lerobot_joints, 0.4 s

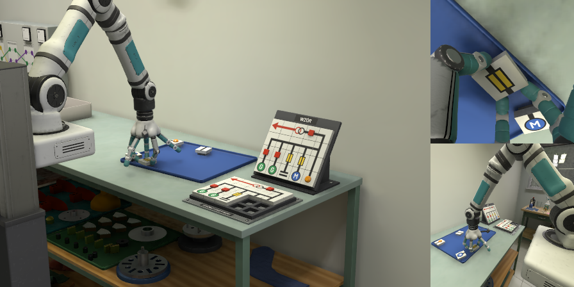R joints -12 36 115 0 29 -73, 522 101 888, 0 0 -100, 7 100 0, 49, tips 0 -33 147, 111 -36 130, 18 26 146, -19 26 147, -117 -38 125. Torso joints 744. Base. Camera -882 -1652 1574, 68 68 -27, 70 -71 -1
{"j1.pos": -12.4, "j2.pos": 35.9, "j3.pos": 114.8, "j4.pos": -0.4, "j5.pos": 29.1, "j6.pos": -73.3, "grip.pos": 31, "thumb_x.pos": 0.0, "thumb_y.pos": -33.4, "thumb_z.pos": 147.2, "index_x.pos": 110.9, "index_y.pos": -35.8, "index_z.pos": 129.8, "middle_x.pos": 18.3, "middle_y.pos": 26.4, "middle_z.pos": 146.4, "ring_x.pos": -18.8, "ring_y.pos": 26.0, "ring_z.pos": 146.6, "little_x.pos": -117.0, "little_y.pos": -37.9, "little_z.pos": 124.9, "t1.pos": 744.2, "forward.pos": 0.0, "left.pos": 0.0, "turn_left.pos": 0.0}

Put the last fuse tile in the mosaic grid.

{"j1.pos": -10.5, "j2.pos": 28.2, "j3.pos": 116.8, "j4.pos": -0.4, "j5.pos": 34.8, "j6.pos": -73.7, "grip.pos": 22, "thumb_x.pos": 0.0, "thumb_y.pos": -25.4, "thumb_z.pos": 144.3, "index_x.pos": 111.6, "index_y.pos": -35.8, "index_z.pos": 129.2, "middle_x.pos": 15.8, "middle_y.pos": 20.8, "middle_z.pos": 144.2, "ring_x.pos": -16.4, "ring_y.pos": 19.8, "ring_z.pos": 144.2, "little_x.pos": -117.3, "little_y.pos": -37.9, "little_z.pos": 124.8, "t1.pos": 744.2, "forward.pos": -0.1, "left.pos": 0.0, "turn_left.pos": 0.0}
